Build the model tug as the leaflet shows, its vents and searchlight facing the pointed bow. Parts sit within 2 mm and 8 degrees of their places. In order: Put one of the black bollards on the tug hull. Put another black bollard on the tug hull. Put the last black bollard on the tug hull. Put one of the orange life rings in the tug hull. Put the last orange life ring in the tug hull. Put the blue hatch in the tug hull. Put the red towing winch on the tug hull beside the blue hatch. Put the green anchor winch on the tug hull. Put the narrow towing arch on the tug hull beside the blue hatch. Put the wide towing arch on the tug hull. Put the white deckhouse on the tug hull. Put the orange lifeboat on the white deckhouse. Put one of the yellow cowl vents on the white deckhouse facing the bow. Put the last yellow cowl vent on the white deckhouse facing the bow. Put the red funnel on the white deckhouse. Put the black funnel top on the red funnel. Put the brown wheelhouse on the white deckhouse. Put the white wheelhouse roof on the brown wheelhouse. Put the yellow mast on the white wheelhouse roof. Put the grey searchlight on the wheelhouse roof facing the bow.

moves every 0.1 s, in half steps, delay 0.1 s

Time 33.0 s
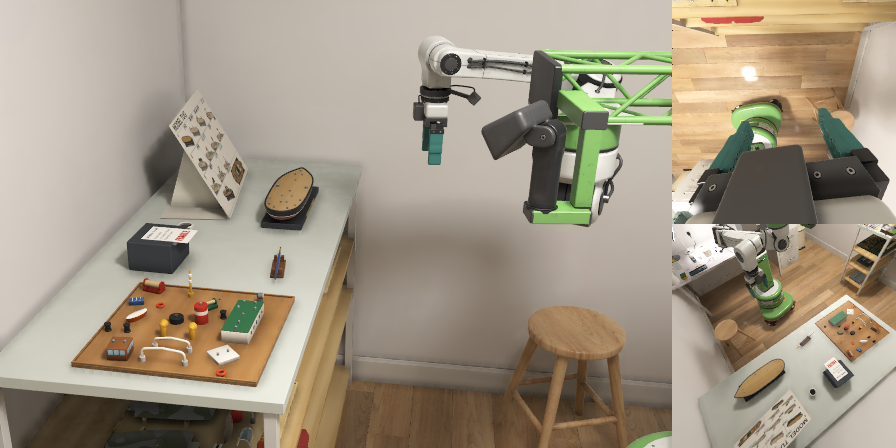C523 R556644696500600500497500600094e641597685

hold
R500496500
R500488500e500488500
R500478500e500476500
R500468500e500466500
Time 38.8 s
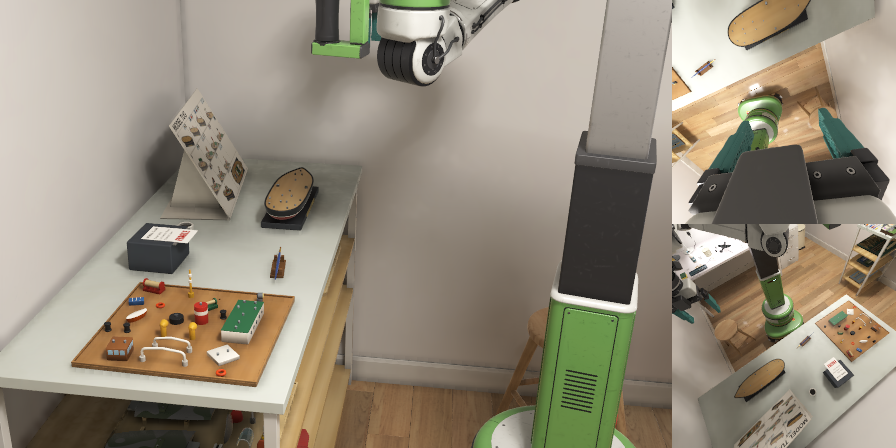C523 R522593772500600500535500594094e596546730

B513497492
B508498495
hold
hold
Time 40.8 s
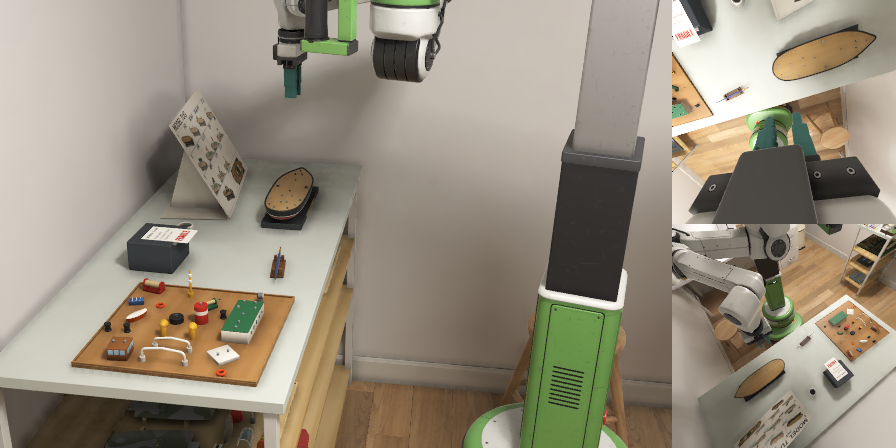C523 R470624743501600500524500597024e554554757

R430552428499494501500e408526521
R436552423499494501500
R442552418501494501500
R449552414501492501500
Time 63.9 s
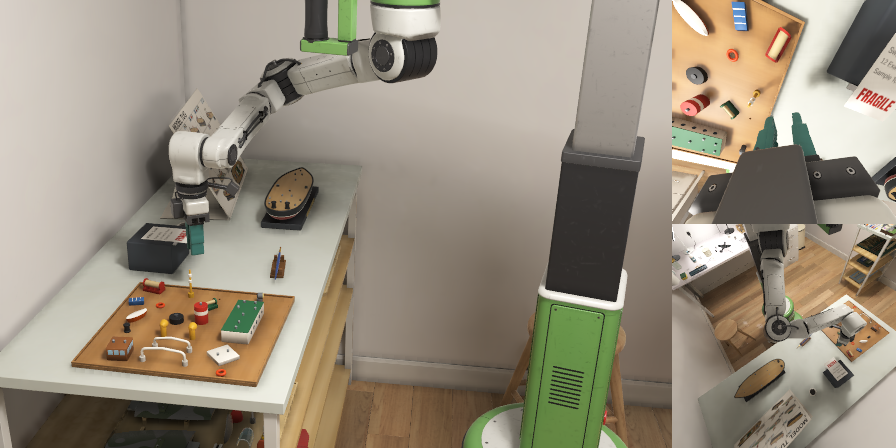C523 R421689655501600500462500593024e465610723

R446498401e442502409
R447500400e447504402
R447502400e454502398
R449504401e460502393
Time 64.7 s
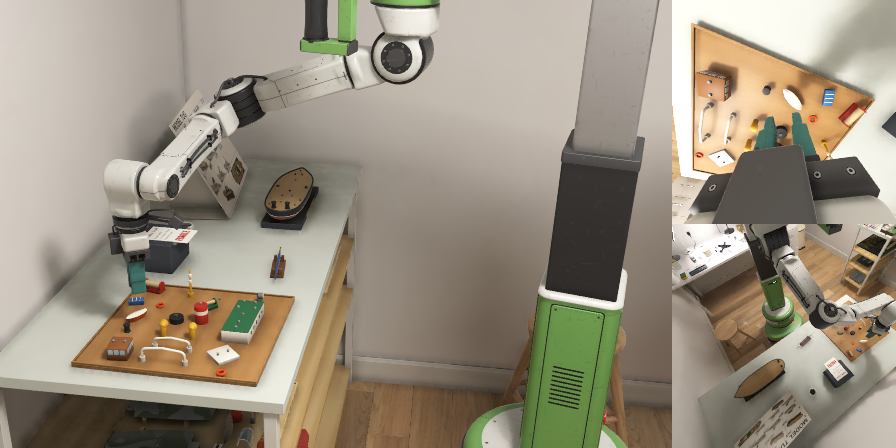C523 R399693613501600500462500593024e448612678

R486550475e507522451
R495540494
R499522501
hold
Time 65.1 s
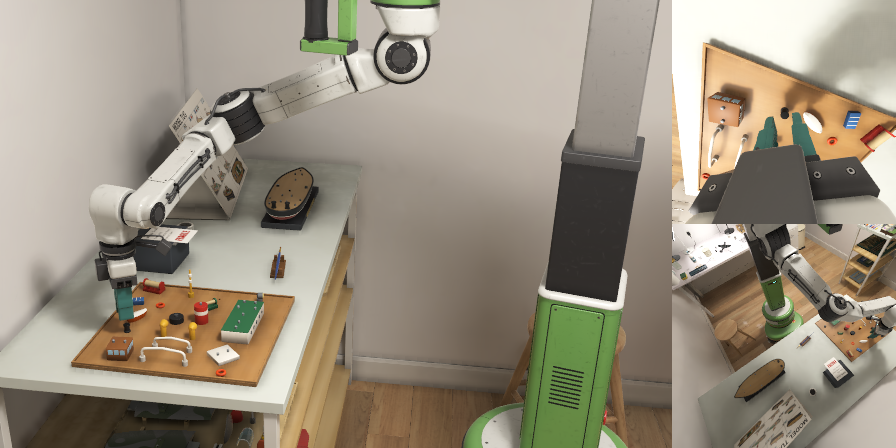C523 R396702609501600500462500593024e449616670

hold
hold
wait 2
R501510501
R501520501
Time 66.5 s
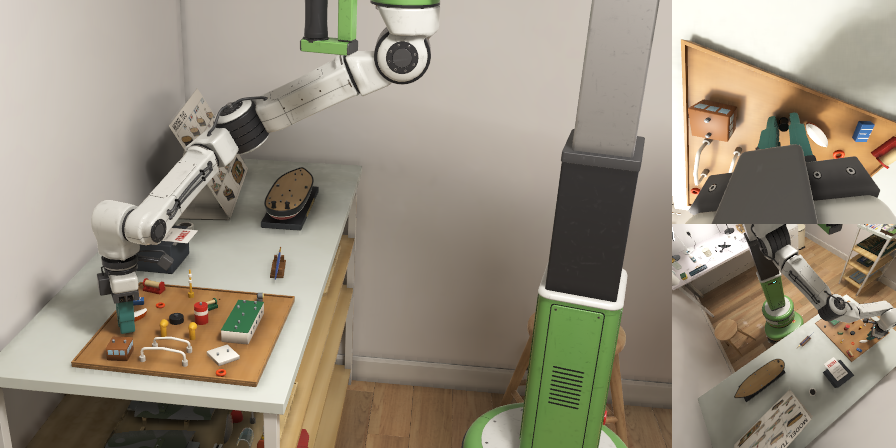C523 R396709609500600500462500593018e451619668

hold
R500500500500500500497
hold
R501500499500500500497
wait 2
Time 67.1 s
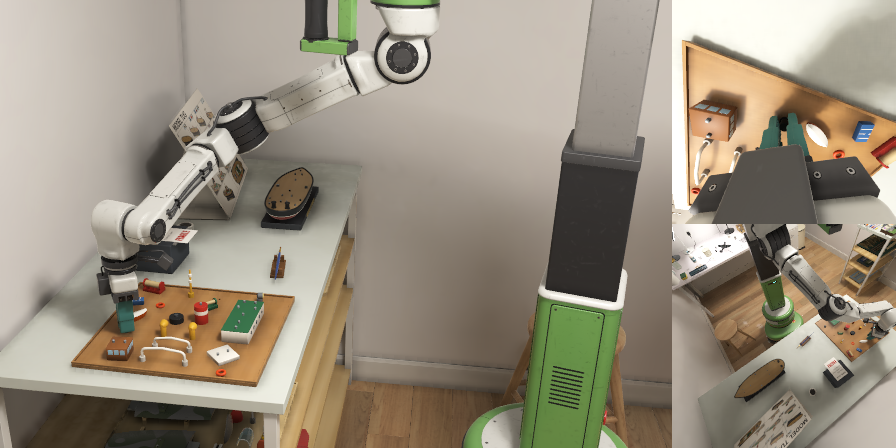C523 R396709609500600500462500593013e451619668

R501480501500500500497
R503456503
R504428513e484462544
R508416527e484454563
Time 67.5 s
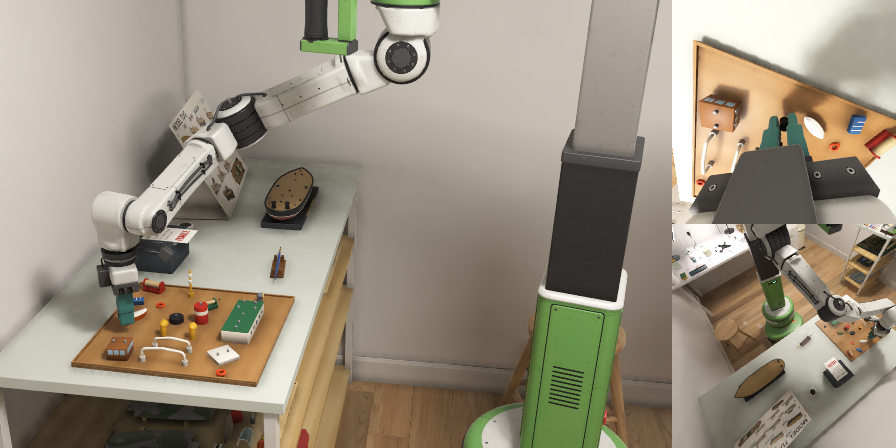C523 R397700610500600500462500593013e449615673

R519418551
R527432572
R535456592e517480609
R539478603e530488611
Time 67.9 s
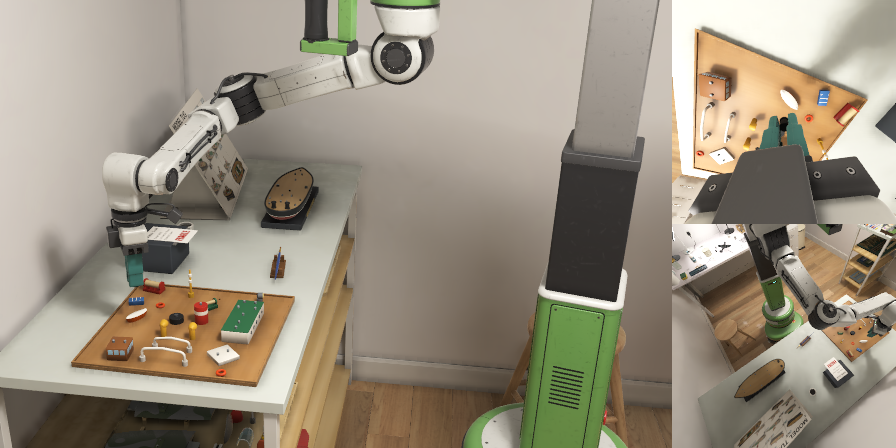C523 R402686624500600500462500593013e450608693

R541492608e540498607
R541498608e546498602
R540500607e550494597
R540500607e556494592
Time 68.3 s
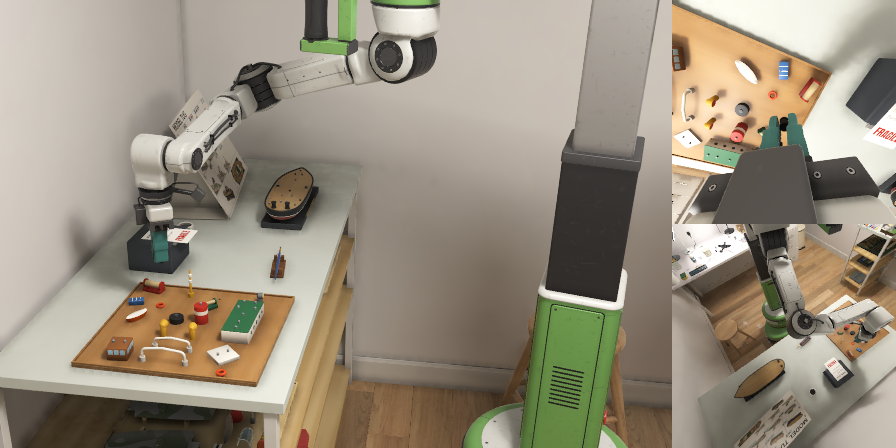C523 R411685647500600500462500593013e459608716

R541500608e561492588
R541500608e564488583
R540500607e567486577
R540498607e573488572
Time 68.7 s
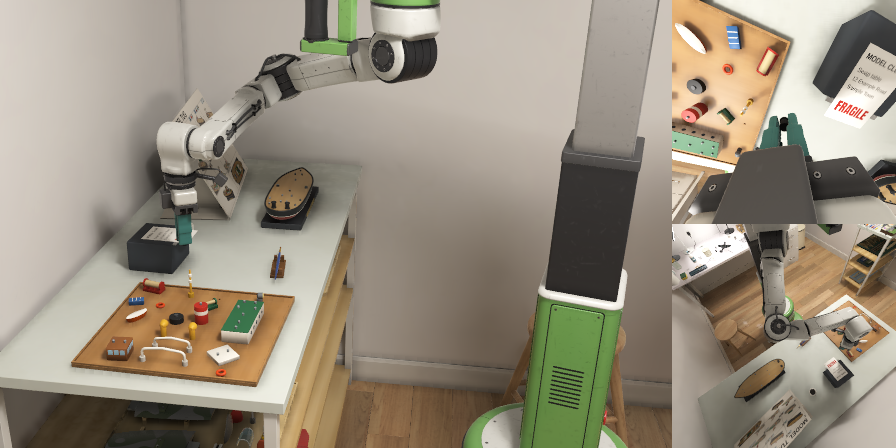C523 R419685670500600500462500593013e473605734

R540500607e574482568
R540500607
R540500607
R540500607
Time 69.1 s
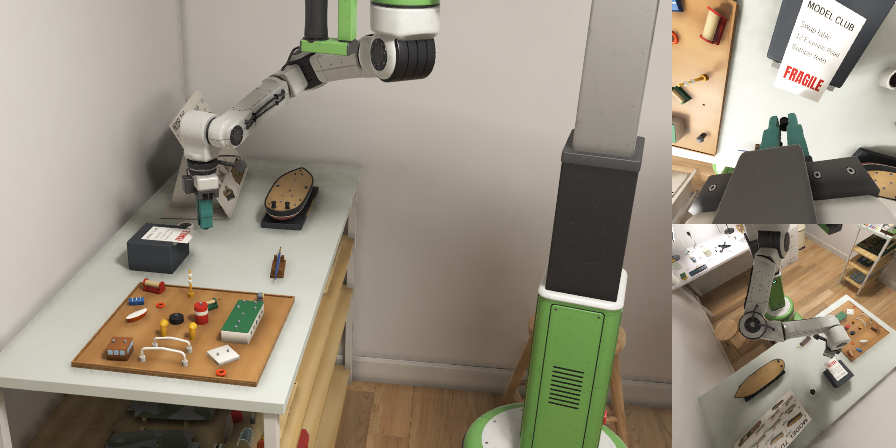C523 R428685693500600500462500593013e490602748

R540498607e578474545
R540498607e576472539
R540500607e573472534
R540500607e574478528
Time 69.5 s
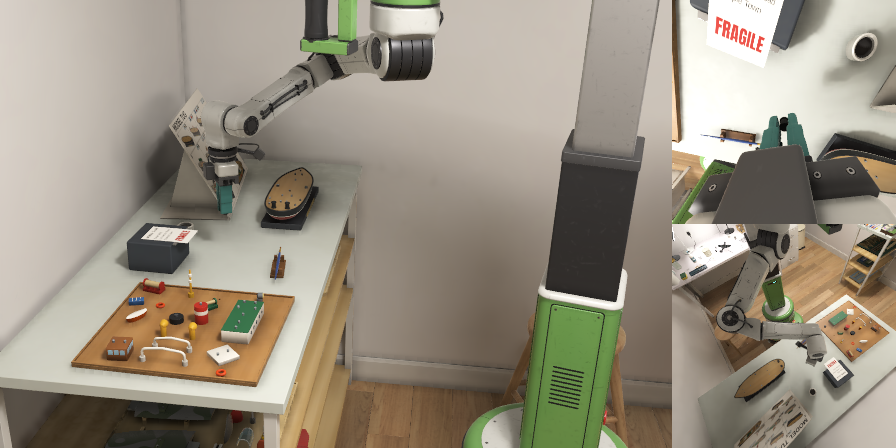C523 R437685719500600500462500593013e507597756

R541498608e570474523
R541500608
R540500607
R538498605
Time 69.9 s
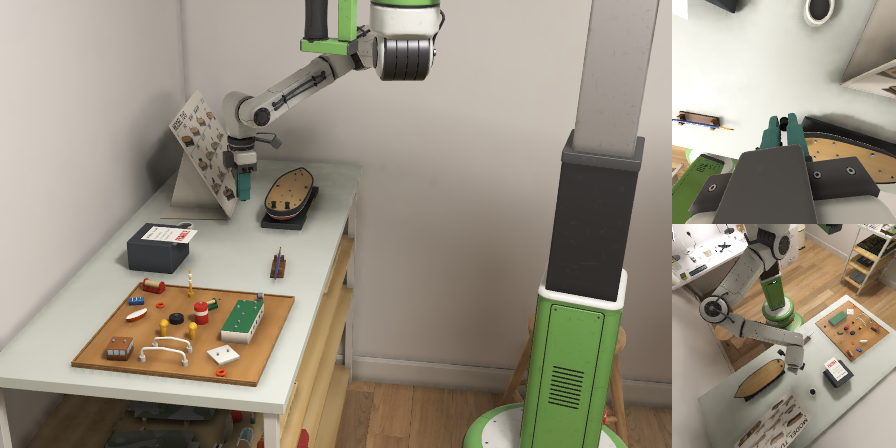C523 R445685740500600500462500592013e521593760

R540498607e551480508
R540500607e544478507
R540500607e541486504
R540498607e537490502
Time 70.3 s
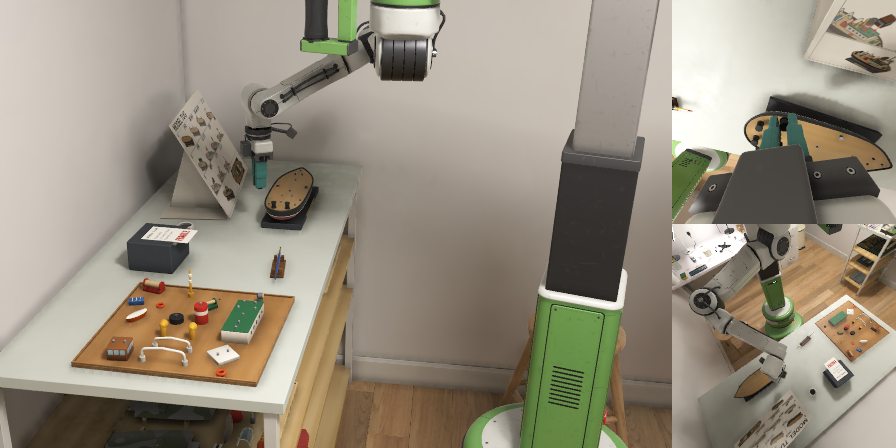C523 R454685763500600500462500593013e531589762

R540498607e525494501
R540500607e521496500
R540498607e516500499
R540500607e507506499
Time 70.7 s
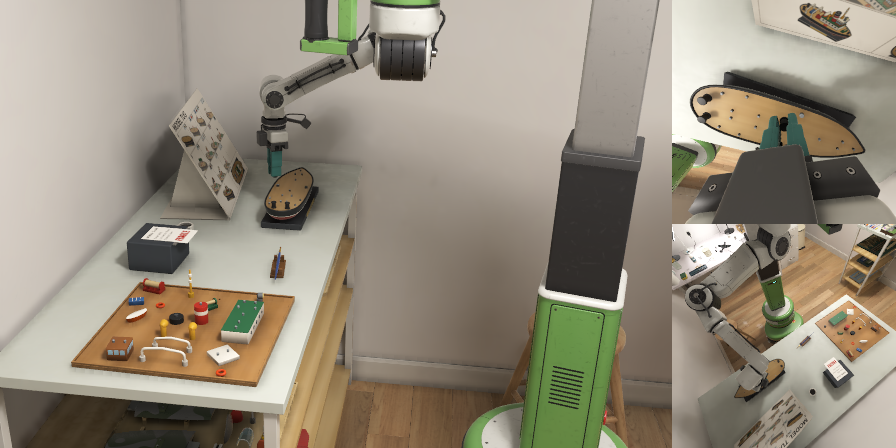C523 R462685786500600500462500593013e535588762

R540500607e499508499
R540498607e490510498
R539498603e482516498
R536500597e472520496
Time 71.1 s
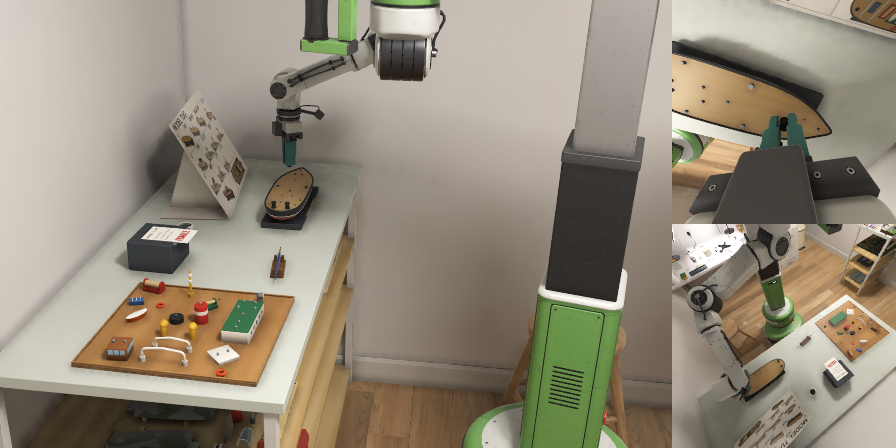C523 R471685809500600499462501593013e533591762

R530508581
R521516559
R511524530
R505526512
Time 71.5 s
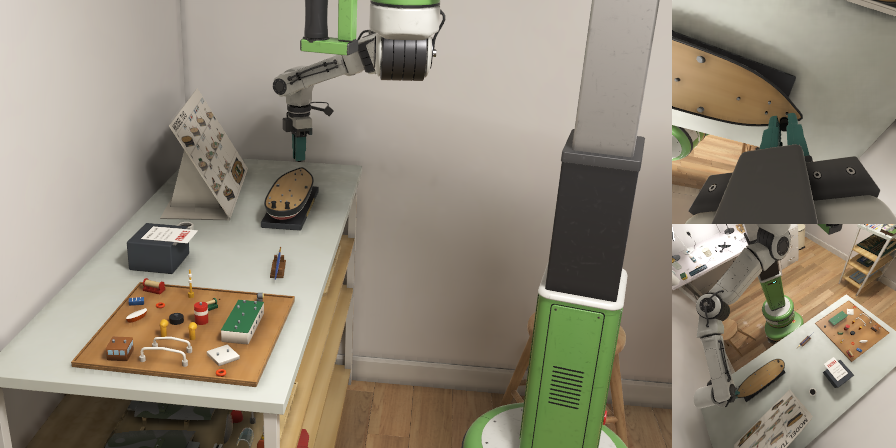C523 R475688822500600499462501593013e526597760

R501518501
hold
hold
hold
hold
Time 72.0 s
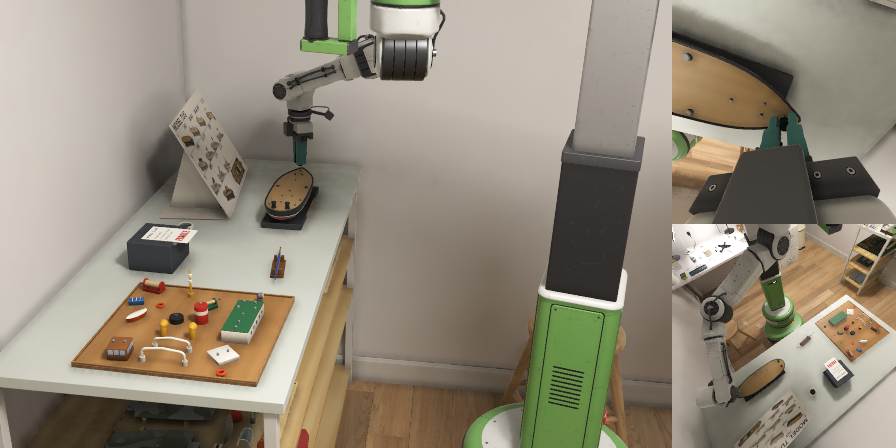C523 R476691822500600500462500593013e525599760

R501510499
R503520497
R503522497
R501514499
hold
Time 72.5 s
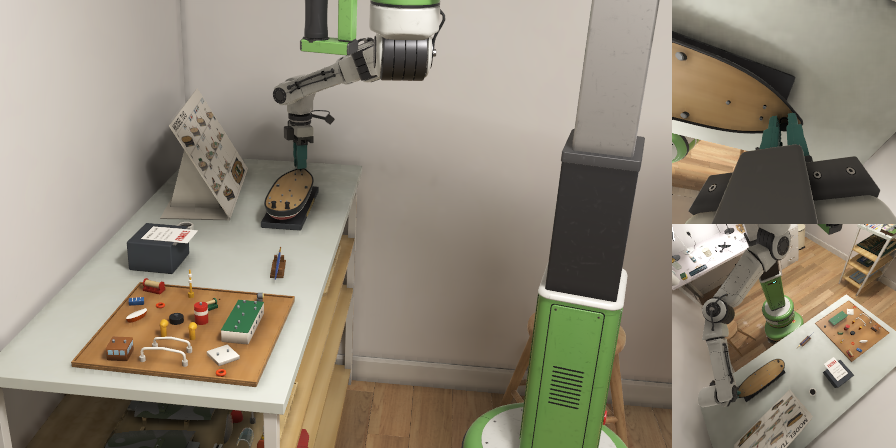C523 R476694822500600500462500593013e524601759

R500502500
hold
hold
R500502500500500500507
R500504500
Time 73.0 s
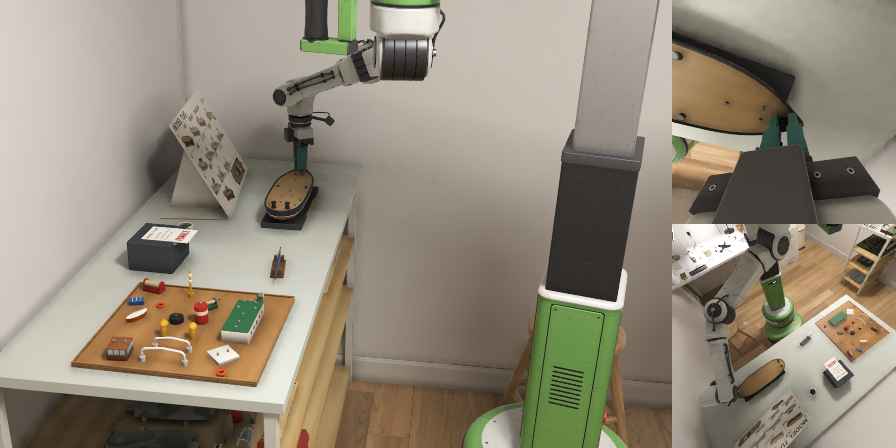C523 R476695822500600500462500593013e524602759

hold
hold
hold
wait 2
R500484500
